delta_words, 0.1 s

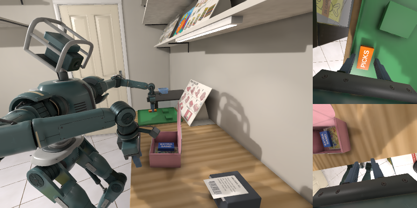R -81 358 481, 12 95 28, 5 27 -96, 35. L -58 475 1338, -1 100 0, 20 0 -98, 55. Base. Camera 500, -1 30 95, 100 5 0

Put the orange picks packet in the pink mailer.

R right 0 L down 3 tipaway 0 close 24
